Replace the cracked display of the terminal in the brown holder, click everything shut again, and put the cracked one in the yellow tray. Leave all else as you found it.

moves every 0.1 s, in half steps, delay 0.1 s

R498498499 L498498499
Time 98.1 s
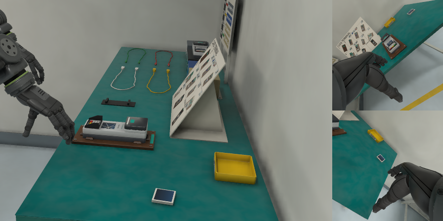C520 R440598466500600500600500495081t513490603i518589604m503589605r489590602l476588586e387554396 L394601573500600500400500504080t513510603i518411604m503410605r489410602l476412586e301531585

B501503501
B504510502
B509520505
B514531507
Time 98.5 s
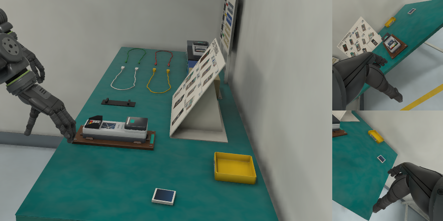C520 R442597470500600500600500496081t513490603i518589604m503589605r489590602l476588586e389554401 L395601577500600500400500504080t513510603i518411604m503410605r489410602l476412586e303531590

B518541509
B521548511
B523554513
R496498498 B525559514
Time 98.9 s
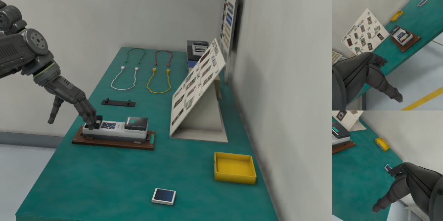C520 R450598491500600500600500499081t513490603i518589604m503589605r489590602l476588586e397554416 L400601597500600500400500501080t513510603i518411604m503410605r489410602l476412586e307531603

B526562515
B527563515
B526562515
B525560514
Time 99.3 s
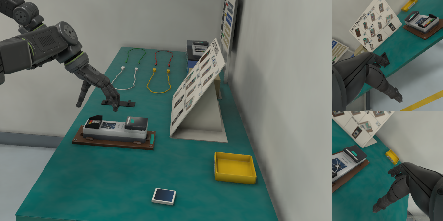C520 R462598527500600500600500504081t513490603i518589604m503589605r489590602l476588586e415554453 L407601631500600500400500496080t513510603i518411604m503410605r489410602l476412586e314531635

B523555513
B521549511
B518541509
B514532507
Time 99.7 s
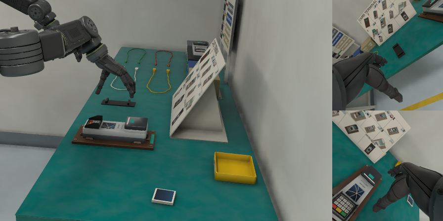C520 R470598554500600500600500507081t513490603i518589604m503589605r489590602l476588586e425554478 L411601655500600499400500493080t513510603i518411604m503410605r489410602l476412586e318531656

B509521505
L496496494 B505511503
hold
hold
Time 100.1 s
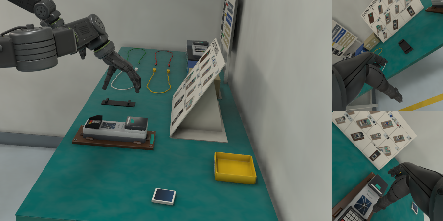C520 R472598561500600500600500508081t513490603i518589604m503589605r489590602l476588586e428554484 L412601662500600500400500492080t513510603i518411604m503410605r489410602l476412586e319531662

hold
hold
hold
Lt500501500i500498500
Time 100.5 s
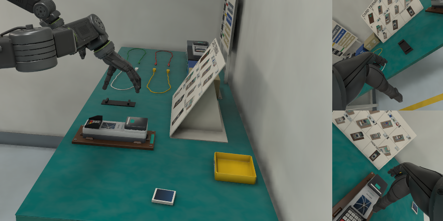C520 R472598561500600500600500508081t513490603i518589604m503589605r489590602l476588586e428554485 L412601662500600500400500492080t513510603i518411604m503410605r489410602l476412586e319531662

Lt500507497i500492496m500495498r500498499
Lt500514493i500488493m500490494r500492496l500496497
Lt499517489i500483489m500483488r500486492l499491493
Lt500514489i500485489m500487491r500485490l498485486
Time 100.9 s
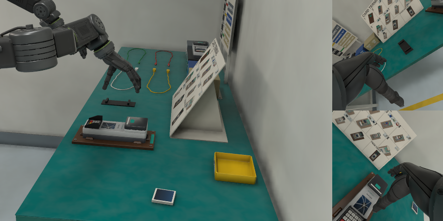C520 R472598561500600500600500508081t513490603i518589604m503589605r489590602l476588586e428554485 L412601662500600500400500492080t513523597i518401600m503400599r489402598l477410584e319531662

Lt500507493i500489491m500491493r500491493l498487488
Lt500503496i500493493m500494496r500494495
Lt500501498i500498497r500495496
Li500497495l499497496
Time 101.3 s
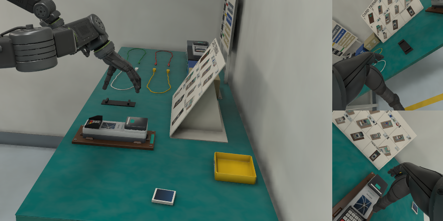C520 R472598561500600500600500508081t513490603i518589604m503589605r489590602l476588586e428554485 L412601662500600500400500492080t512531590i517393594m503390592r489392590l475398574e319531662

Li500499497m500500499r500498498l499497496
Rt502501500i500501500 Li500497496
Rt523515502i501505498m500505499r500502500 Li500498498
Rt545540494i502519490m500516497r499509496l499503498
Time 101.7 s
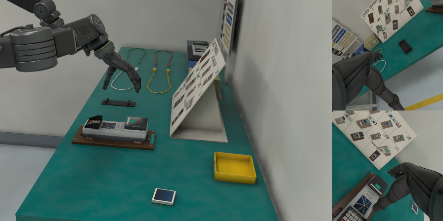C520 R472598561500600500600500508081t515491604i518589604m503590605r489590602l476588586e428554485 L412601662500600500400500492080t513531589i517390591m503390591r489389588l474397572e319531662

Rt547563477i504527482m500526491r498520490l496506496
Rt520574463i504522483m500530484r497522487l492511491
Rt490560465i502512489m500522485r497521484l492512488
Rm500511491l495508492
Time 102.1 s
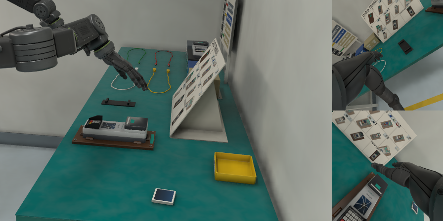C520 R472598561500600500600500508035t562573571i522616587m503625590r486615588l470597578e428554485 L412601662500600500400500492080t513531589i517390590m503390591r489389588l474396572e319531662

Rt486513493m501503496l497505495
Rt494501502i501498501m501486511r500497503
Rt495493510i502488510m500441518r502464519l501487509
Rt489487513i502481513m500412490r505423506l508451513
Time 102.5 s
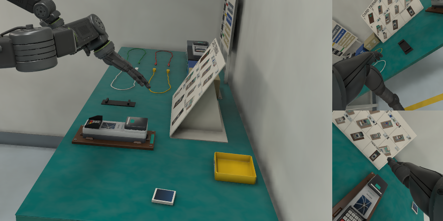C520 R472598561500600500600500508020t548584566i522615588m504618595r486617586l467601574e428554485 L412601662500600500400500492080t513531589i517390590m503390591r489389588l474396572e319531662

Rt483485511i502483510m501429457r505420466l513432487
Rt484488506i501489505m500467451r503451451l511449462
Rt490494501i500495501l507481463
Rt496497501i500496501l503499481
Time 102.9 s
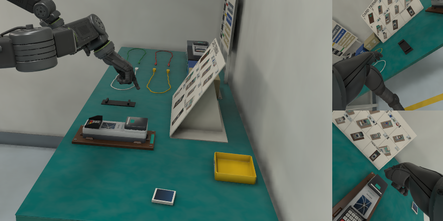C520 R472598561500600500600500508000t528568579i524590604m504533557r491530555l481531552e428554485 L412601662500600500400500492080t513531589i517390590m503390591r489389588l474396572e319531662

Rt499498501i500502498m500500497r500500495
Rt500500499i501504498r500501496l501500497
R493500501505500503500t500499500i501504497
R483504512512502508500i501504498e499494502
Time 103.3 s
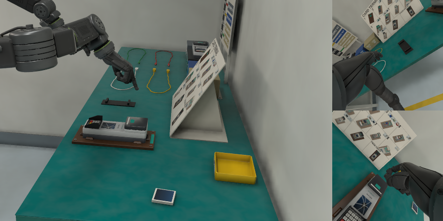C520 R472598561500600500600500508000t528566579i524589604m504533554r491531550l482531546e428554485 L412601662500600500400500492080t513531589i517390590m503390591r489389588l474396572e319531662

R469510523523506517500t500499500e498492499
R452514537533512529500e497486501
R433518548545518541500e497486496
R415516560557528553500i500503498e495482491
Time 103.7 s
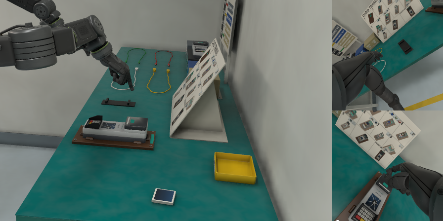C520 R465600567488598516599512504000t528565579i524589604m504533554r492531549l482531545e427553485 L412601662500600500400500492080t513531589i517390590m503390591r489389588l474396572e319531662

R400508568565538568500i500503498e494478493
R387498571571552584500i500503498e493474492
R382484573574566601500i500503498e492472489
R387468571576584617500i501504498e490468489
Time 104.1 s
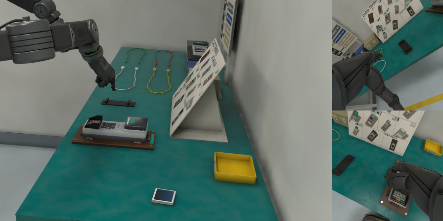C520 R451601578465580549590544494000t528565579i524589604m504533554r492531549l482531545e427550484 L412601662500600500400500492080t513531589i517390590m503390591r489389588l474396572e319531662

R401452566573600633500e489468486
R426440558567616650500e487466485
R458432547561630663500i500503498e485464484
R494432532555642676500i500503498e484464486
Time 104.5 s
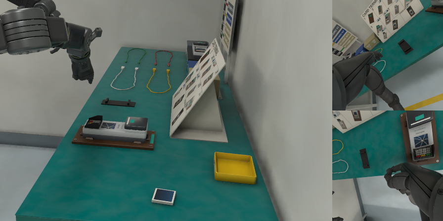C520 R436592590467524591532594487000t528565579i524589604m504533554r492531549l482531545e425544482 L412601662500600500400500492080t513531589i517390590m503390591r489389588l474396572e319531662

R526438516549652684500i500503498
R553450496548656690500i500503498
R569470475547660692500i501503498
R576496450547662689500i501503498
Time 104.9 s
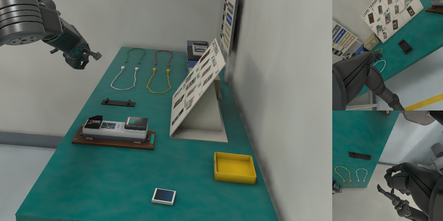C520 R442582593541498591442577527000t528565579i523589604m504533554r492531549l482531545e422538480 L412601662500600500400500492080t513531589i517390590m503390591r489389588l474396572e319531662

R575522425547664683500i501504498
R565546402546666671500e481468489
R548564383543668659500e480470491
R525574370540668642500e481468493
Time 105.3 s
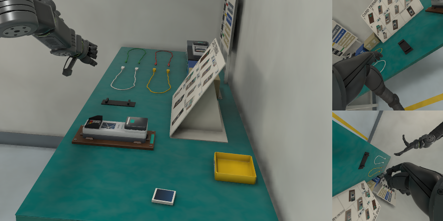C520 R455586581580549536459501591000t528565579i524589604m504533554r492531549l482531545e419533478 L412601662500600500400500492080t513531589i517390590m503390591r489389588l474396572e319531662

R504576363533666623500i500503498e480468495
R483574362526660605500i500503498e482470496
R468564366519650586500i500503498e481472498
R455556373511638571500i500503498e483474499
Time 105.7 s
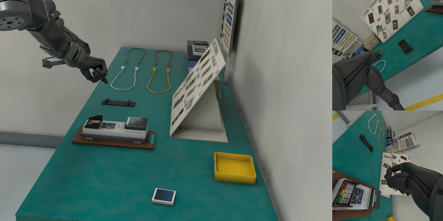C520 R455600559541591492551484585000t528565579i524589604m504533554r492531549l482531545e416529476 L412601662500600500400500492080t513531589i517390590m503390591r489389588l474396572e319531662

R449544386505622555500i501503498e485478500
R449534401499604544500i501504498e488480501
R454524419496584533500e490484502
R462514438494564523500
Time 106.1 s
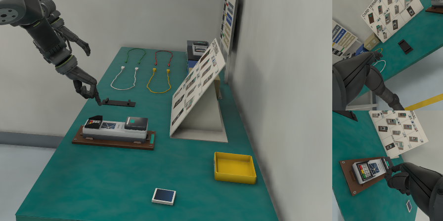C520 R445608539499598483595506530000t528565579i524589604m504533554r492531549l482531545e413525474 L412601662500600500400500492080t513531589i517390590m503390591r489389588l474396572e319531662

R473508459495544515500
R482504476i500503498
Ri500503498
Ri500503498
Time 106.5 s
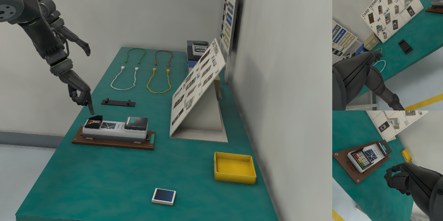C520 R442609534489598482598513512000t528565579i524589604m504533554r492531549l482531545e413524474 L412601662500600500400500492080t513531589i517390590m503390591r489389588l474396572e319531662

Ri500503498
Ri501503498
Ri501503498
Ri501504498
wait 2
R497498496
Ri500503498
Ri500503498
Ri500503498
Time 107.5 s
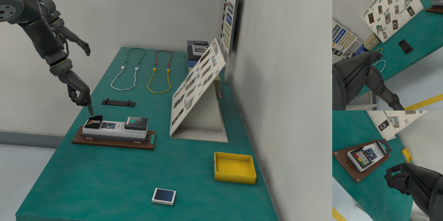C520 R442609534489598481598513511000t528565579i524589604m504533554r492531549l482531545e413524474 L412601662500600500400500492080t513531589i517390590m503390591r489389588l474396572e319531662

Ri500503498
Ri500503498
Ri501503498
Ri501504498
L501500498498500499500
L507506499494502499500e504524515
L515516500490506498500e507548528
Ri500503498 L528526497484510497500e515574540
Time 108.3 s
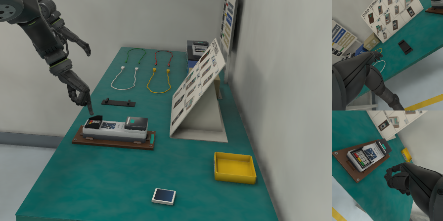C520 R442609534489598482598513511000t528565579i524589604m504533554r492531549l482531545e413524474 L413602662500600498400500492080t513531589i517390590m503390591r489389588l474396572e319532663

Ri500503498 L542536491478516496500e528596548
Ri500503498 L557542476470524497500e550616554
Ri501503498 L577546454467536496500e572628553
Ri501503498 L595546429467548496500e603632548
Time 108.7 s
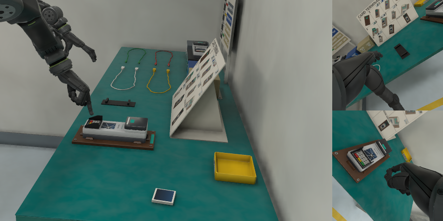C520 R442609534489598482598513511000t528565579i524589604m504533554r492531549l482531545e413524474 L421608659500598483400501504080t513531589i517390590m503390591r489389588l474396572e325550672

Ri501504498 L611540399468560494500e631628537
Ri500504498 L620530370471574491500e658620521
L625516344475584486500e683600499
L621502325483594483500e699568476
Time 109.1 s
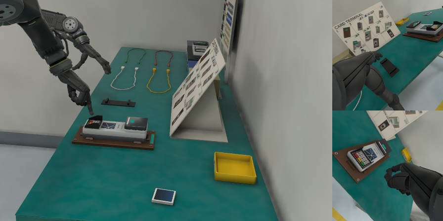C520 R442609534489598481598513511000t528565579i524589604m504533554r492531549l482531545e413524474 L437614644495595469406506533080t513531589i517390590m503390591r489389588l474396572e341565676

L612488312493600481500e710530452
L598476309506602478500e708492431
L583468318514600475500e694466414
Re501502503 L566460334521596474500e672442401
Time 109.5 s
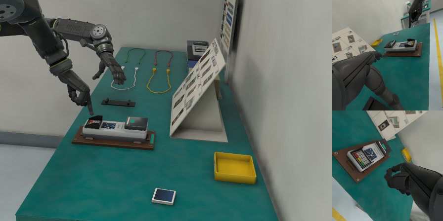C520 R442609534489598481598513511000t528565579i524589604m504533554r492531549l482531545e413524474 L454613616486594469437516576080t513531589i517390590m503390591r489389588l474396572e372574671

L553456357523588473500e646430396
L541452378525578474500e620418395
L532454402524564476500e591420403
L524456425523552480500e565432418
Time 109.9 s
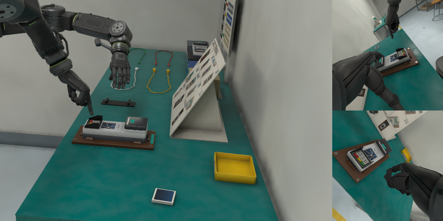C520 R442609534489598481598513511000t528565579i524589604m504533554r492531549l482531545e412524474 L463606592490599489486509599080t513531589i517390590m503390591r489389588l474396572e400561652

L516464446518538484500e544444434
L509476467512524488500
L504486482508514493500
hold
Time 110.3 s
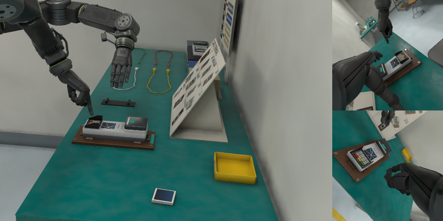C520 R442609534489598482598513511000t528565579i524589604m504533554r492531549l482531545e412524474 L466602586496600498503502600080t513531589i517390590m503390591r489389588l474396572e405554644

hold
L498498499500500500500
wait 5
L496498498
hold
hold
hold
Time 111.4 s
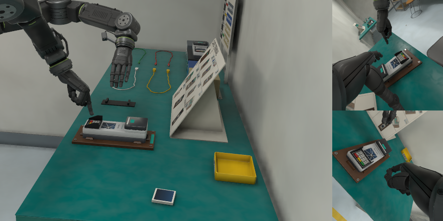C520 R442609534489598482598513511000t528565579i524589604m504533554r492531549l482531545e412524474 L466601586496600499504501600080t513531589i517390590m503390591r489389588l474396572e406554643

L501508474t500495505i500507506m500505505r500506505l502505506
L506518450t500490509i500513510m500511509r500512509l502510510
L511530419t500489509i500513509m500512509r500513509l501505505
L516538399m500506504r500506504l500504504e542514433
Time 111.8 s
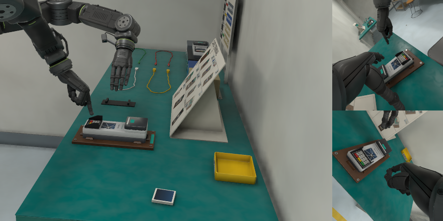C520 R442609534489598481598513511000t528565579i524589604m504533554r492531549l482531545e412524474 L466603582496600499504501600080t512524595i517399598m503397597r489397594l476404579e407554642

L517544387t500495503m500505503r500504503
L517550387t500498501m500501500
L513562405t500497500i500506502m500504501
L509574429t500505497i501500500m500501501
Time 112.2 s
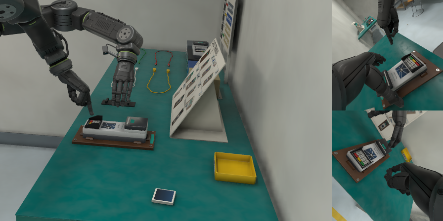C520 R442609534489598482598513511000t528565579i524589604m504533554r492531549l482531545e412524474 L469610565496600499504501600080t512518600i517404601m503403601r489403599l476406581e413557631

L502580457t501500500e517542464
L499578478t500488504i500505502m500502501
L498570490t500499500i500499499m500501500
L499560497t500496502i500503501m500502501
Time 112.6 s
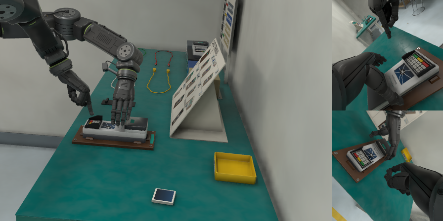C520 R442609534489598482598513511000t528565579i524589604m504533554r492531549l482531545e412524474 L470622558496600499504501600080t513513601i518408602m503405602r489403599l476406581e417563624

L497542501t500505499i500496499m500499500
Lt500502499
Li500498499
Lt500501499
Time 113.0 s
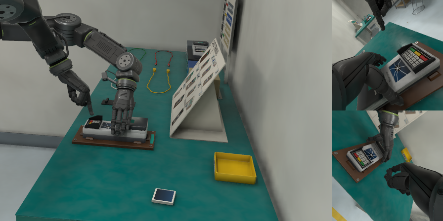C520 R442609534489598482598513511000t528565579i524589604m504533554r492531549l482531545e412524474 L470629558496600499504501600080t513516600i518405601m503404602r489403599l476406581e417568623

hold
hold
R506512529 L498506499
R516524556 L498514499t500498502i500502502m500503502r500504502l500507505
R526538576 L500516500t500496503i500505503m500505503r500506503l501508505
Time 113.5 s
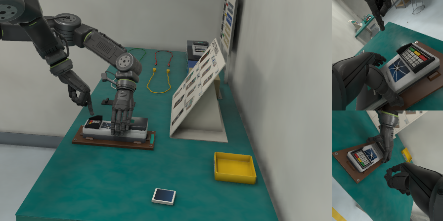C520 R442609536489598482598513511000t528565579i524589604m504533554r492531549l482531545e413524475 L470630558496600499504501600080t513517600i518405601m503404602r489404599l476406582e417568623

R537546581 L500512500t500495503i500507504m500505503r500506503l501507504
R544550576e544560571 Lt500492503i500508503m500505502r500505502l500501500
R548552568e542568561 Lt500493502m500506501r500505501l499498499
R538552551501500498500e535566547 Lt500499500i500504500m500505500r500505500
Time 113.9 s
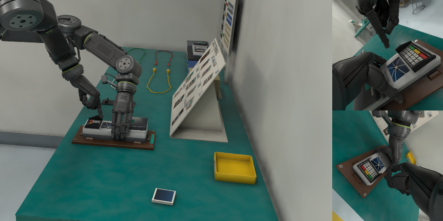C520 R448616548488597481598514511000t528565579i524589604m504533554r492531549l482531545e419530487 L470631557497600499504501600080t513511603i518413605m503411605r489411602l477411585e417569622

R527554532e529564527 Li500499500m500504500r500504500
R513546515e523556513 Lt500502500m500505500r500504500
R504536506e518548499 Lm500505500r500504500
R498528499 Lm500505500r500504500
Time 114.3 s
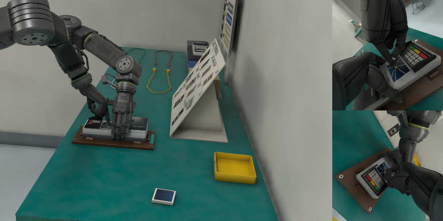C520 R453625553489598481598513511000t528565579i524589604m504533554r492531549l482531545e425541493 L470631557497600499504502600080t513512603i518413605m503418605r490418602l476408583e417569623

R495524497 Lm500505500r500504500
R495518497i501503498 Lt500489503i500504501m500502500l500503502
Ri501503497 L499504502m500501500r500501500
R499514497 L499504502500500500500t500488503i500504501m500502500
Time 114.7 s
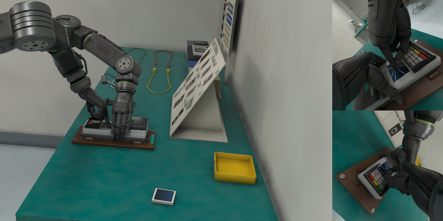C520 R452627553491598482599511511000t528565579i523592603m504533554r492531549l482531545e425543492 L470631557497600499504501600080t512512602i518414605m503419605r489419602l476409584e417569622

Lm500503500
Ri502499499 Lt500488503i500505501m500504500r500502500
Ri503501499 Lt500488503i500506501
Ri503502499
